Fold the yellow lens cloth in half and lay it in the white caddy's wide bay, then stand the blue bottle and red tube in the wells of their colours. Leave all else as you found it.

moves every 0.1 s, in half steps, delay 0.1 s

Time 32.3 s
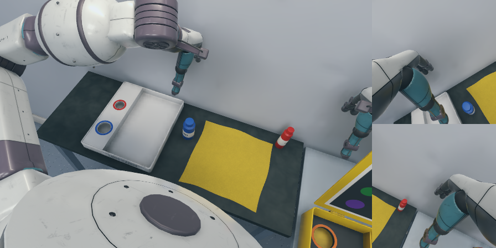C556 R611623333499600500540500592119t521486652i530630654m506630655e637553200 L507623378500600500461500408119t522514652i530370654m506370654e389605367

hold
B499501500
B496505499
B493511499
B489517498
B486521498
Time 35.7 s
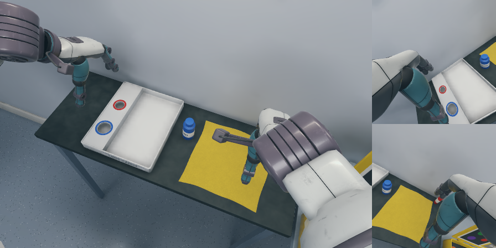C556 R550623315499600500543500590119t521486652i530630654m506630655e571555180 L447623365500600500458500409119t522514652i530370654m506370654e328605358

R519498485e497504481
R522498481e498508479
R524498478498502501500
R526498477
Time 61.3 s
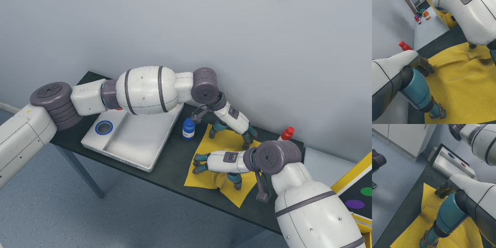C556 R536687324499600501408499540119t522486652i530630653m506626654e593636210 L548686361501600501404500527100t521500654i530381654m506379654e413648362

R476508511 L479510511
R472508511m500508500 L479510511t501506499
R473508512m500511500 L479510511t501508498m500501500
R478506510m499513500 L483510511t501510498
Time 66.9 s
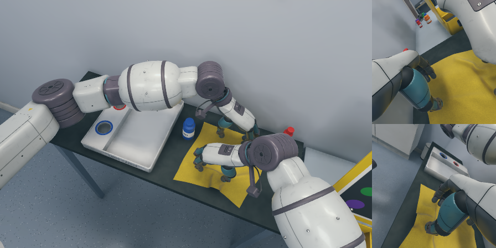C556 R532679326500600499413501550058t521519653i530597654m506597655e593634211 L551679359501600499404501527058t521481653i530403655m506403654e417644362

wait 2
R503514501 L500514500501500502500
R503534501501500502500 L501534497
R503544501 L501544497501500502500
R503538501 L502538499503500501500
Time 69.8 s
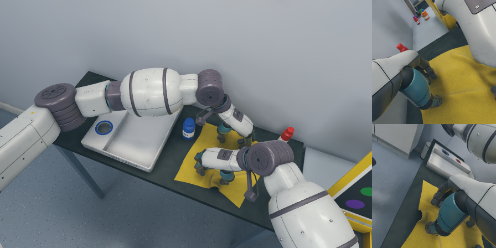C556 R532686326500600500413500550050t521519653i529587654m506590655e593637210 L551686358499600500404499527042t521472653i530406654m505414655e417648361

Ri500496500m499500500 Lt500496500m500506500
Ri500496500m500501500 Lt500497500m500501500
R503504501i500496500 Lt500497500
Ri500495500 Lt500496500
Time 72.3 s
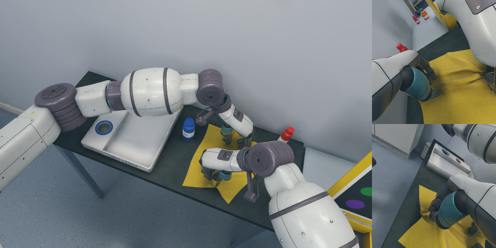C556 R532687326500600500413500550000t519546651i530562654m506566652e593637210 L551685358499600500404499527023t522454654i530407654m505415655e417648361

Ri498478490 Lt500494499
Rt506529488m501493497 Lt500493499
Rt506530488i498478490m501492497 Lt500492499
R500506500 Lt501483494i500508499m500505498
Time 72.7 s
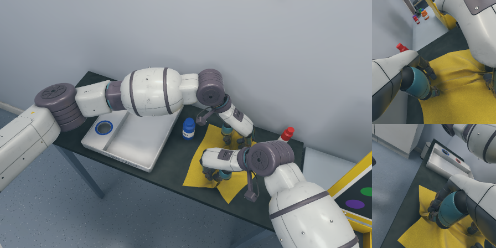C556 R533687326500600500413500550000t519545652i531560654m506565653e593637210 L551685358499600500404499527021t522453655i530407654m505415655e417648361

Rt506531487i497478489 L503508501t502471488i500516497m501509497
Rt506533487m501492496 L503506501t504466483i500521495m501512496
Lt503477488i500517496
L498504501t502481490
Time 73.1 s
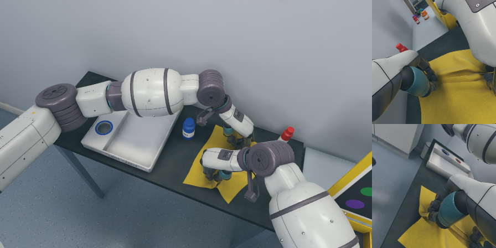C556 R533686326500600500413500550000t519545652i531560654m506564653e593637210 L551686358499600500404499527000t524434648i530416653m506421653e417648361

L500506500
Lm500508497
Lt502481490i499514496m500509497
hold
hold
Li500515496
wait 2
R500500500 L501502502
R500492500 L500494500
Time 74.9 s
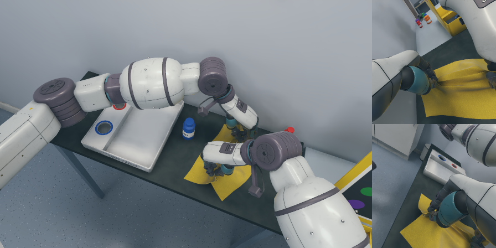C556 R532675325500600500413500550000t519546652i531561654m505564653e593634210 L551674359499600500404499528000t524430648i530418653m506423653e418643362

hold
R500500500
Lm501509497
hold
Lt502483491
Li499515496
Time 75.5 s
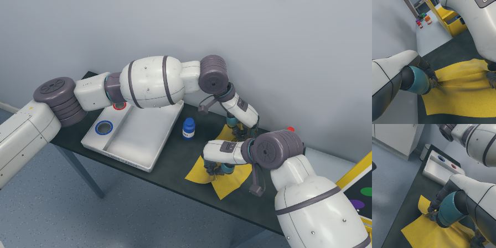C556 R532674325500600500413500550000t519546652i531561654m505564653e593634210 L552673359499600500404499528000t524430648i530418653m505424654e419642362

R497492499 L500490500
R497478499 L500476500e497482504
R494452501e502480508 L496452502m501509496e498468505
R490430503500498500500e501474515 L491430505e497462506
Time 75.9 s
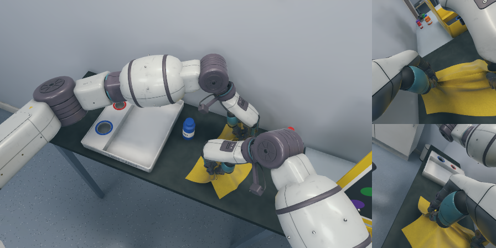C556 R532671325500600500413500550000t519546652i531561654m505564653e593633211 L551670359499600500404499528000t524430648i530418654m505424654e419639362

R484410509e501472527 L481410508e491452509
R474402512500498500500e499472539 L471400513502498499500e482448512
R463398515500496500500e498468551 L459396520502496499500e474446514
R455400517500494500500e494466560 L449396523500494500500e463448515
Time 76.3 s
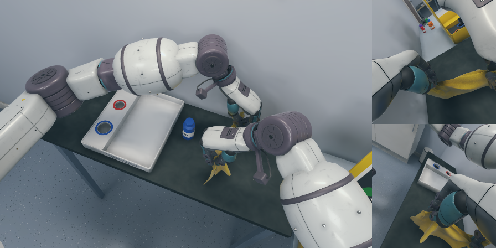C556 R528652327500600501413499549000t519546652i531561654m505564653e593626218 L547652361500600501404499527000t524430648i530418654m505424654e415629365

R448406521498494501500e491468568 L442404527498492501500e460452515
R444412523498494501500e488466570 L436410530e451456515
R435430526500494500500 L428430534500494500500
R426448531500494500500 L418446537500492500500
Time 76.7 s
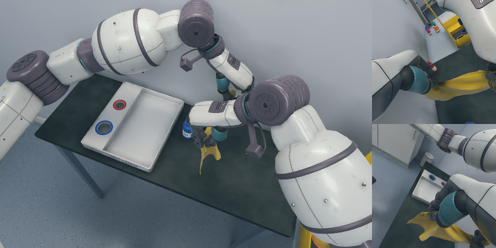C556 R518633331499600500411499545000t519546652i531561654m505564653e591620233 L535633366500600501403500523000t524430648i530418654m505424654e405620368

R412470536500494500500 L406468541500492500500
R405486540500494500500e474484582 L398486546500492500500e407500514
R405500540500494500500e470486580 L394500548498492501500e404506511
R409508538501494502500e470492575 L399508545498494501500e408512506
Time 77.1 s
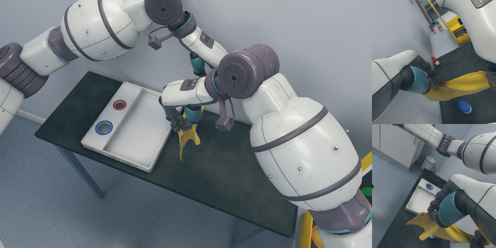C556 R500628339500600500409500541000t519546652i531561654m505564653e585616250 L516627374501600501402500518000t524430648i530418654m505424654e387620370

R423526530501494502500e472504563 L415526537499496503500
R441542525 L436542528501496502500
R465562514501498502500 L460560519
R481578508501498502500 L479576511
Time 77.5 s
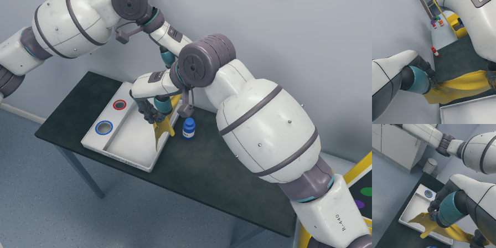C556 R485633345500600500407500538000t519546652i531561654m505564653e581619260 L500633380500600501401500515000t524430648i530418654m505424654e373626370

R490586503e503540494 L488584507498498501500
R490584503500500500500 L489584506e472542495
R481574508499500498500 L481576508499500498500e462536493
R472566511498500496500 L471564513500500496500e454536491
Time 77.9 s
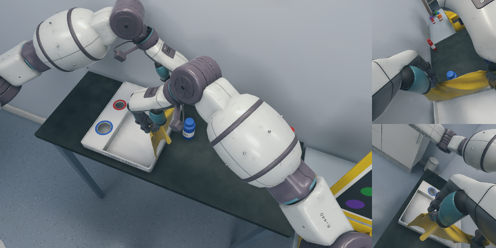C556 R482650346500600500407500537000t519546652i531561654m505564653e581625260 L497649381500600500401500514000t524430648i530418654m505424654e367635369

R462562514499500494500 L459558517498500492500
R455556517498500492500 L454554520495500491500
R450552520497500490500 L451552522495500491500
R450552520497500490500 L449550523495500491500
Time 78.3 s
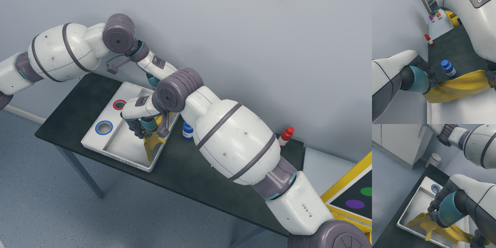C556 R474661349505600498407505537000t519546652i531561654m505564653e576629268 L489661385505600499401505514000t524430648i530418654m505424654e356643367

R450550520497500490500 L448548521496498488500
R448548521497500490500e464504551 L448546521496498488500
R448544521497500490500e460500553 L449542523497500490500
R448540521497500490500e459500551 L449538523495500491500
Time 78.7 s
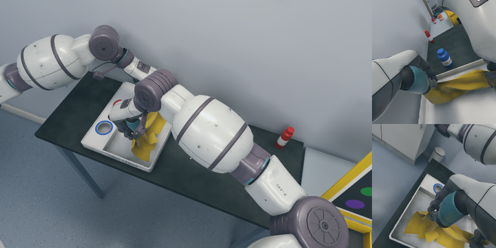C556 R464671353512599495408513537000t519546652i531561654m505564653e568629279 L479670389512599496402513514000t524430648i530418654m505424654e344650362

R453536518498500492500e461502546 L452534521495500491500
R458530516498500492500 L459528517496500493500
R472522511 L469518514497500495500
R480514506498500496500 L480514509498500496500
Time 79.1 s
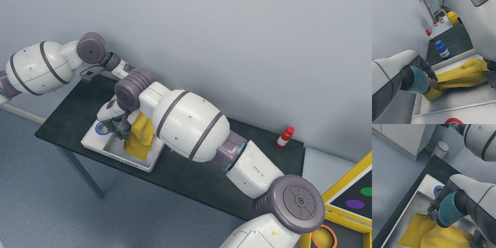C556 R455677357518598493409519536000t519546652i531561654m505564653e560629288 L470677392518598493403518514000t524430648i530418654m505424654e336654358

R490508503 L489506506
hold
hold
hold
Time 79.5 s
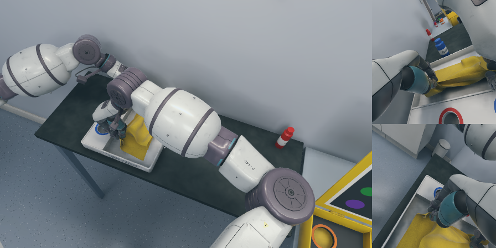C556 R453678357519598492409521536000t519546652i531561654m505564653e559630289 L468678393519598493403520514000t524430648i530418654m505424654e334655357

R502502499t506530488i497479490m501493496 Lt501485491
Rt504517494i498492496m501500499 Lt500500498i499511497m501505498
Rt503500499i499509500m501510501 Lt499516503i499506500m501500500
Rt502491501i499517501m500514501 Lt498531505i499503501m501497501
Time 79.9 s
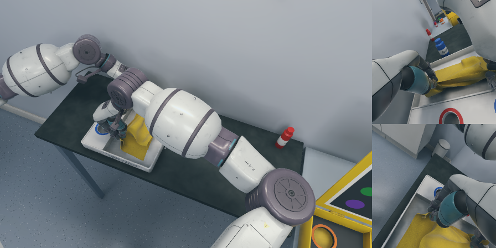C556 R453679357519598492409520536000t519547652i530562655m506566653e559630289 L468678393519598493403520514000t524432648i530419654m505425653e334655357

Rt503488502i500518501m500513502 Lt498531505m500495501
Rt501489502i500513500m500508501 Lt498524503
Rt500496500i500504499 Lt499509501m500499500
Ri500500499 Lt500501500
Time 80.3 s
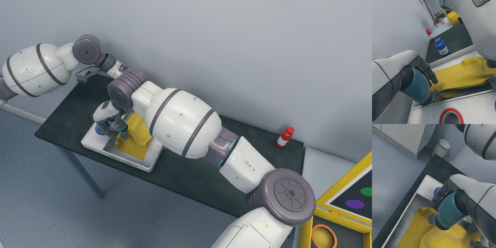C556 R454678357519598492409520536021t521537653i530580655m506577654e559630289 L468678393519598493403520513023t521464653i529422655m506421654e335655357

R500498500t500501500i500499500m500504501 L500496500
R500486500 L500486500t500498500
R503472496 L504472498e502482508
R511460487m500500501 L512458493501500502500
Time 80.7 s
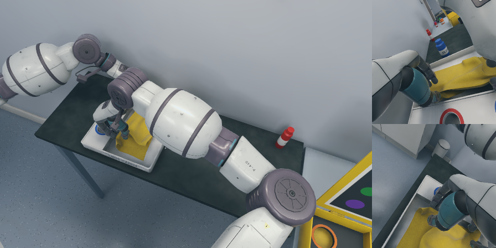C556 R453677357519598492409520536022t521537653i530579655m506581655e559629289 L468676393519598493403520513022t521463653i529422655m506421654e335653358

R523456472m500498500 L524446485502500504500t500503500i500497500m500497500
R541462453e542476455 L539440475503500505500t500507500i500493500m500493500
R554474437 L552444465501500506500t500510500i500490500m500490500
R566486424 L562450460502498508500t500511500i500489500m500489500
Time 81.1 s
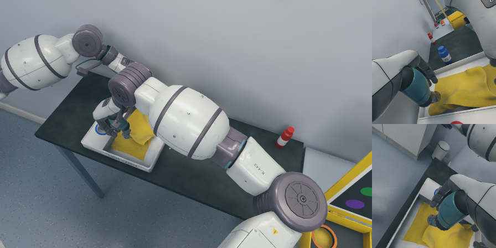C556 R459669350519598493409520536022t521537653i530579655m506579655e567625281 L473665390517598494402517513030t521467653i529417655m506417654e341648362

R571496416 L569458456503498510500t500511500i500489500m500489500
R574500415e565500401 L571464455505500509500t500509500i500491500m500491500
R573502413e560498397 L571474455505500509500e568472520
R573500413e556500393 L568484454504500507500e569474518
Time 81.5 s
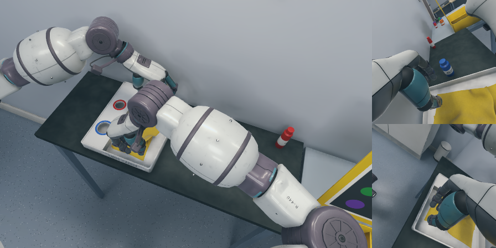C556 R474668334519598493409520536021t521537653i530579655m506579655e580625261 L487657381510599496401511513055t521479653i530404655m506404654e355643366

R573500413e549502389 L569494456502500508500e569480515
R573502413e546500382 L569506456502500508500
R569502417 L568508457505498509500
R562500426 L561508461504498507500
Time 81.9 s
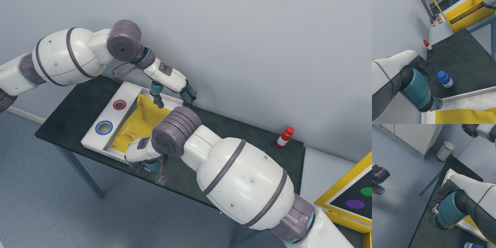C556 R489668316518598493409520536021t521537653i530579655m506579655e589625238 L501657372504600498401504513058t521481653i530403655m506403654e370639369

R551500439 L548508467503500505500
R536502458 L532506478502500504500
R522502477 L518502488
R509500491 L509502495
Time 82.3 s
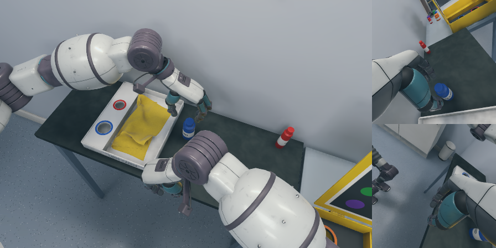C556 R499668304518598493409520536021t521537653i530579655m506579655e592626223 L510658366500600500401500512058t521481653i530403655m506403654e378638369

hold
hold
R500500500
L500502500
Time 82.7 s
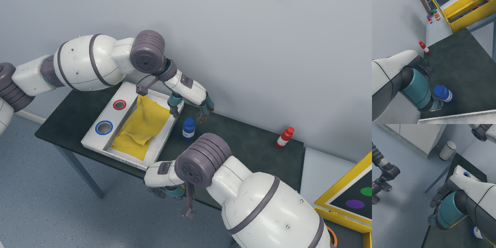C556 R499668304519598492409520536021t521537653i530579655m506579655e592626223 L511658366500600500401500512058t521481653i530403655m506403654e378638369

L501508502
L504520503
L504536503
L504550503t500495500i500503500m500503500
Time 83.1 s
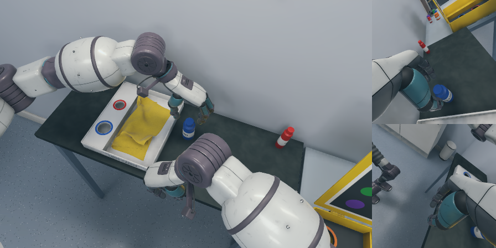C556 R499668304519598492409520536021t521537653i530579655m506579655e592626223 L511662366500600500401500512058t521481653i530403655m506403654e378640369

L501558502t500493500i500505500m500505500e494524497
L500558500e491524496
L500548500t500495500i500505500m500505500e491520496
L500534500t500496500i500505500m500505500
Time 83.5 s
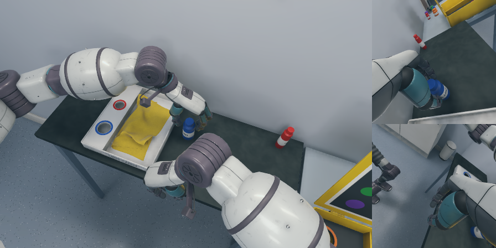C556 R499668304519598492409520536021t521537653i530579655m506579655e592626223 L512673367500600500401500512046t521474653i529408655m506408654e377645368

L500516500i500505500m500505500
L500504500t500496500i500505500m500505500
Lt500496500i500499500m500505500
Lt500501500m500505500
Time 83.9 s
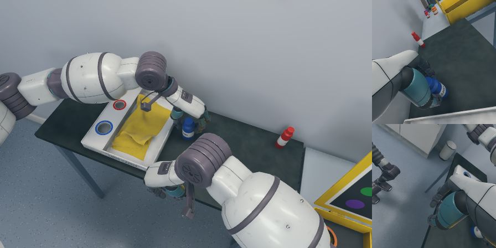C556 R499668304519598492409520536021t521537653i530579655m506579655e592626223 L512675367500600500401500512037t521471653i529412655m506414654e377646368

Lt500501500m500505500
Lt500495499i500505499m500501499
Lt501488498i500508499m500501499
Lt501489498m500500499
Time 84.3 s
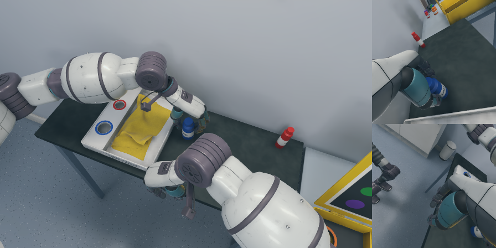C556 R499668304519598492409520536021t521537653i530579655m506579655e592626223 L512675367500600500401500512036t521470653i530413654m506415654e377646368

Lt501490498i500506499m500502499
Lt501489498i500508498m500503499
Li500509498m500504499
Lt501488497
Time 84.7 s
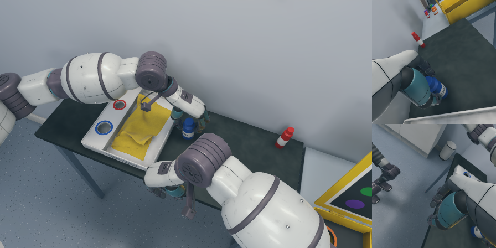C556 R499668304519598492409520536021t521537653i530579655m506579655e592626223 L512675367500600500401500512034t521469653i530413654m506416654e377646368

L500496500
L500488500
L497474499
L496458500
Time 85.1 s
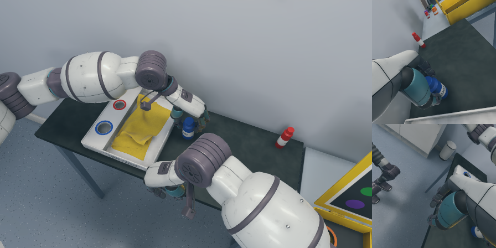C556 R499668304519598492409520536021t521537653i530579655m506579655e592626223 L512673367500600500401500512034t521469653i530413654m506416654e377645368

L484450500t501487497i500510498
L466450500t501485497i499511498m500504499
L442460502t501483496i499512497m500505498
L417474502e424486498
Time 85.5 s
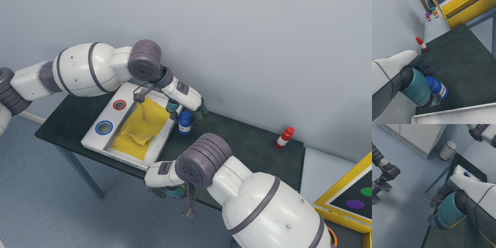C556 R499668304518598492409520536021t521537653i530579655m506579655e592626223 L505663366500600500401500512034t521468653i530413655m506416654e372641369

L399490502t502483496e402492491
L390496502
L387500502
L386502500
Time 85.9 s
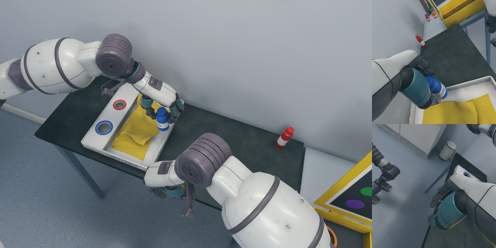C556 R499668304518598492409520536021t521537653i530579655m506579655e592626223 L484662367501600501401501512033t521468653i530413654m505416654e351641366

L386504500e392496467
L387504502e391490463
L387506502e393490458
L387506502e397494451
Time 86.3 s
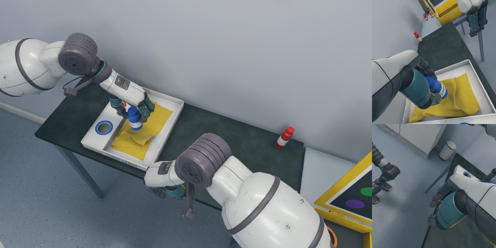C556 R499668304518598492409520536021t521537653i530579655m506579655e592626223 L461663366501600501401501512033t521468653i530413654m505416654e328640358

L390504502e399488448
L401506501e411486448
L420506500e429486457
Re500492500 L445504500
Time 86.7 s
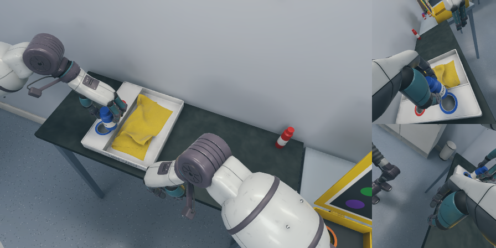C556 R499668304519598492409520536021t521537653i530579655m506579655e592626223 L440664366501600501401501512033t521468653i530413654m505416654e309637347

L466504500
hold
hold
hold
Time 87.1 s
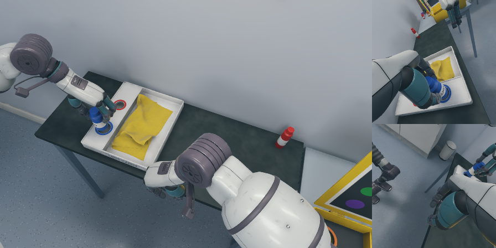C556 R499668304519598492409520536021t521537653i530579655m506579655e592625223 L436664366500600500401500512033t521468653i530413654m505416654e305636345

L498500501
L496502500
L496506500
L497510499
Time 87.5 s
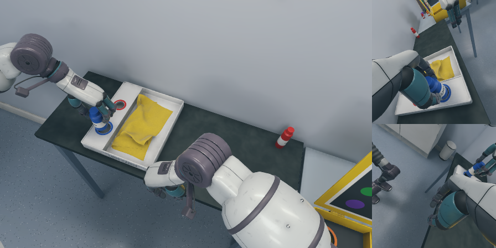C556 R499668304519598492409520536021t521537653i530579655m506579655e592625223 L435665366500600500401500512033t521468653i530413654m505416654e305636344

L499512498
L502512499
L500512500
L500512500
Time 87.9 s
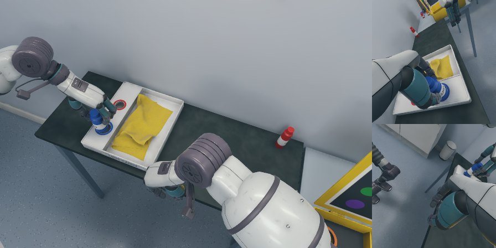C556 R499668304519598492409520536021t521537653i530579655m506579655e592625223 L436667366500600500401500512033t521468653i530413654m505416654e305637344

L500512500
L500500500
hold
hold
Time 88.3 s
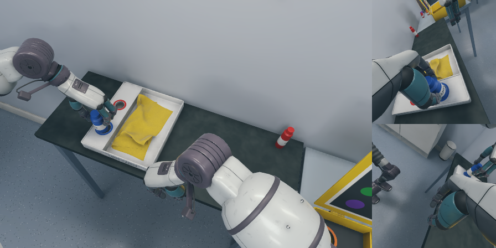C556 R499668304519598492409520536021t521537653i530579655m506579655e592625223 L435668366500600500401500512033t521468653i530413654m505416654e305637344

hold
hold
hold
L500494500
L500488500
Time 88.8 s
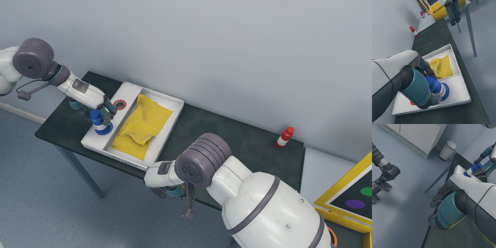C556 R499668304519598492409520536021t521537653i530579655m506579655e592625223 L435667366500600500401500512033t521468653i530413654m505416654e305637344

L500484500
L500486500
hold
hold
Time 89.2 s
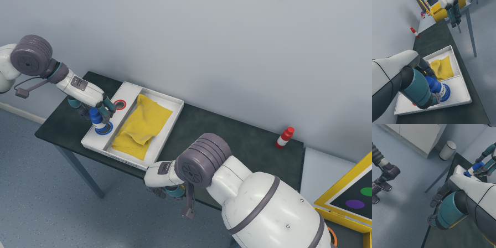C556 R499668304519598492409520536021t521537653i530579655m506579655e592625223 L435665366500600500401500512033t521468653i530413654m505416654e305637344

hold
L503500501
L505504502
L508506502
L507510501
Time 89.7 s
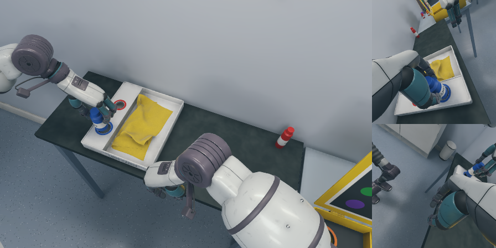C556 R499668304519598492409520536021t521537653i530579655m506579655e592625223 L436666366500600500401500512033t521468653i530413654m505416654e306637345

L504510500
L500512500
L500510500
L500512500
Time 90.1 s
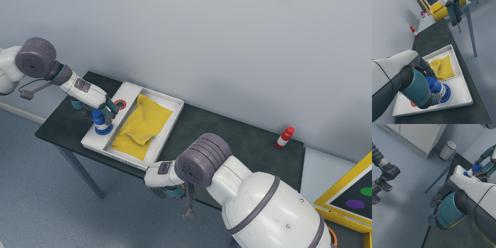C556 R499668304519598492409520536021t521537653i530579655m506579655e592625223 L437668367500600500401500512033t521468653i530413654m505416654e306638345

L500512500
L500512500
L499512498
L499512498
